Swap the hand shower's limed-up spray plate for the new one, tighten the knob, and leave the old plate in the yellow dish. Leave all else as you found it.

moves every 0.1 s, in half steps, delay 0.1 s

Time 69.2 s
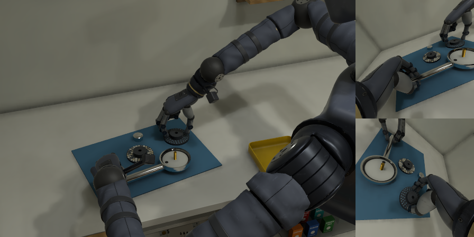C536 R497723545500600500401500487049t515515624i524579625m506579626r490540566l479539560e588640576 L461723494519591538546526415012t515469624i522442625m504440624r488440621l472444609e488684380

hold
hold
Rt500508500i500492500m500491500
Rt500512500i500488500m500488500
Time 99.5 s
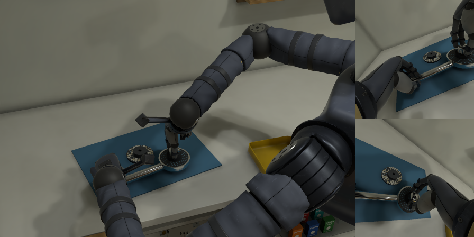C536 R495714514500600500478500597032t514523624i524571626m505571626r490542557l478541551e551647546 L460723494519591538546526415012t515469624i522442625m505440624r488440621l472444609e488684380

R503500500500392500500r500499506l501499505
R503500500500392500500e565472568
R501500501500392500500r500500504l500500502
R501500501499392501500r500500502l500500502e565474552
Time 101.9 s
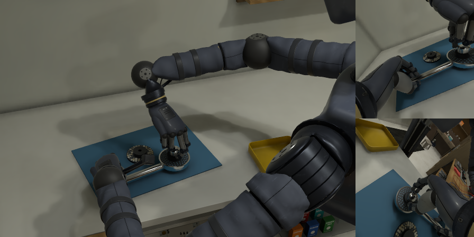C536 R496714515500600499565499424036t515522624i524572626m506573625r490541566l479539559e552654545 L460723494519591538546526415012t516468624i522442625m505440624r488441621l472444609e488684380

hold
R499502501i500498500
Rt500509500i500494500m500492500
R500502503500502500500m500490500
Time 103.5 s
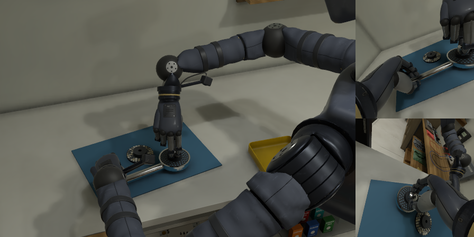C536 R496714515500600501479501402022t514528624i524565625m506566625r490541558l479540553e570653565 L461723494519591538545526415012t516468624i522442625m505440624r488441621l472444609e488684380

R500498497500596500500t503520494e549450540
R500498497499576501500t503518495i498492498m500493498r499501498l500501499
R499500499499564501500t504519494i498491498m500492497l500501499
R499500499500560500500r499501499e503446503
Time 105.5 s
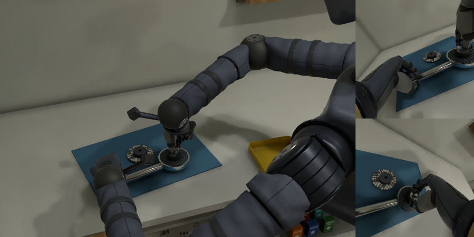C536 R495715515499600500523500597021t513530624i523566625m505565625r489543556l478542551e550653542 L460723494519591538546526415012t516468624i522442625m505440624r488441621l472444609e488684380

Rt506518494i499490497m500491496
hold
Rt504515496i499492498m500493497
Rt501506499i499497499m500497499
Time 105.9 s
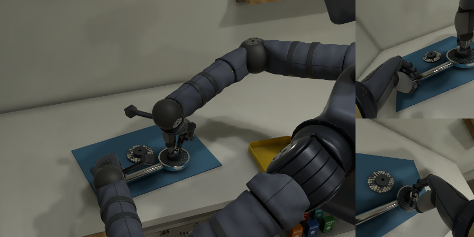C536 R495715515500600500529500596021t515530624i524566625m505565625r489543556l478542551e549655540 L460723494519591538546526415012t516468624i522442625m505440624r488440621l472444609e488684380

R499498501499498499500t499499500i499500500m500501500
R497498503499490499500t499498500i500502500m500502500
R497500503500478500500t500497500i500503500m500503500e506484513
R499500501500446500500t500496500i500504500m500503500e511454528
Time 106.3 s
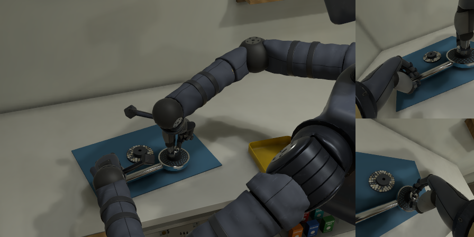C536 R495715515500600500523500597026t514527624i524568625m505568625r489543556l478542551e549655540 L460723494519591538546526415012t516468624i522442625m505440624r488440621l472444609e488684380

R501500501500412500500t501495500m500504500r500498503l500500502e524440548
R503500500500396500500m501504500r500498506l501498505
R503500500500392500500m501502500r501498506l501497504 Lt501472488i498512496r500503499
R501498501500392500500r500500502l501498504
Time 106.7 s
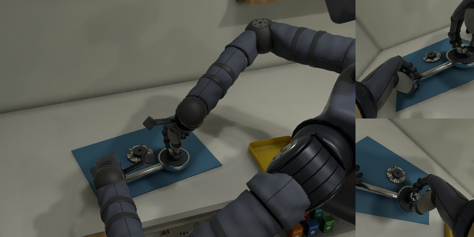C536 R495715515500600500461500592035t514522624i524572625m506573625r490540561l478540555e553645549 L460723494519591538546526415012t516468624i522442625m505440624r488440621l472444609e488684380

R501500501499392499500r500500502l500500503
R501500501499390499500r500500502e570480564
R501500501499392501500l500500502
R500498503499400501500r500500502e556472539
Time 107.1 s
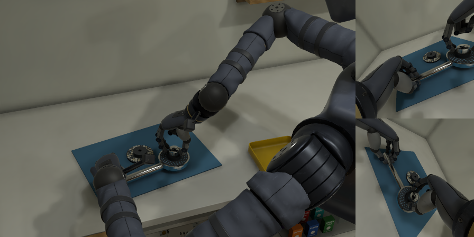C536 R495714515501600501406501534035t515522624i524572625m506573625r490540564l478540558e566640563 L461723494519591538546526415012t515468624i520442625m504440624r488440621l472444609e488683380

R501502501497408500500r500500502 Le499506501
R499500501497420500500l501500501
R496496504497436500500r500500501
R498500504497446500500
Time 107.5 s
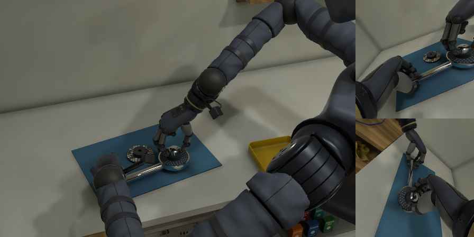C536 R496715515501600501404501471035t515522624i524572625m506573625r490540566l479539559e575633569 L461723494519591538546526415012t515468624i520442625m504440624r488440621l472444609e488684380

R496498504499450501500e500502500
R496500501501452501500e511544512
R499502501500446500500e516588518
R500502503500438500500e509604508
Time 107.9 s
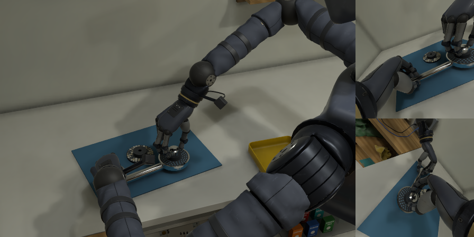C536 R495714515500600501425501434035t515522624i524572625m506573625r490540566l479539560e576639570 L461723494519591538546526415012t515468624i520441625m504440624r488440621l472444609e488684380

R500500503500434500500e500598494
R500500503500424500500e480580478
R500502503500406500500
R499502501500394500500
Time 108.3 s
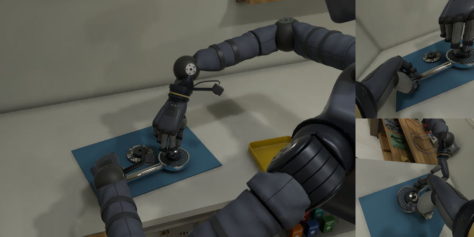C536 R496714516500600500473500404035t515522624i524572625m506573625r490540566l479539560e572656566 L461723494519591538546526415012t515468624i520441625m504440624r488440621l472444609e488684380

R497500500500390500500
R497500500500390500500e410494417
R497500500501390499500e414476408
R497498500503418500500
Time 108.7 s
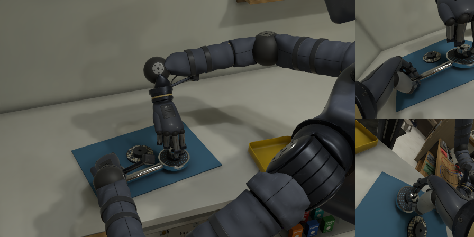C536 R495715516500600499551499414035t515522624i524572625m506573625r490540566l479539560e555656549 L461723494519591538546526415012t515468624i520442625m504440624r488440621l472444609e488684380

R497498500503462500500
R500500503503490500500
hold
R500500503
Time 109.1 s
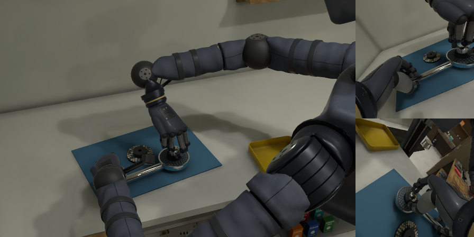C536 R495714515500600499565499424035t515522624i524572625m506573625r490540566l479539560e552655545 L461723494519591538546526415012t515468624i520441625m504440624r488440621l472444609e488684380

R499500501
hold
R500500503
hold
hold
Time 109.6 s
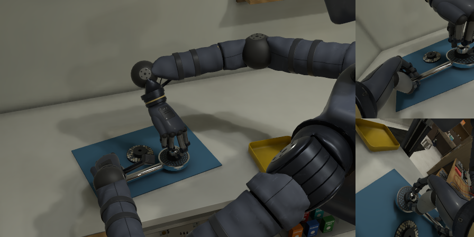C536 R495714516500600500565500424035t515522624i524572625m506573625r490540566l479539560e552654545 L461723494519591538546526415012t515468624i520441625m504440624r488440621l472444609e488684380

Ri500499500m500499500
Rt500508500i500495500m500491500
R500502500500502500500t500509500m500490500
Rt500503500i500495500m500495500
R500500500500502500500t500498500i500495500m500501499
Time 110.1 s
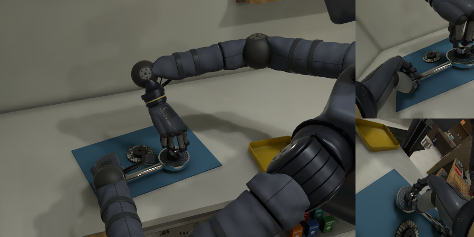C536 R495714516500600500564500423025t515526624i524567625m506567626r490540566l479539560e552654545 L461723494519591538546526415012t515468624i520441625m504440624r488440621l472444609e488684380

R500500500500504500500t501501500i500499500m500498499
Rt501510498i499498499m500494498r500500499l500500499
R499502501500506500500t502517496i499495498m500491498r500500497l500500497
R499502501501516499500i499494498
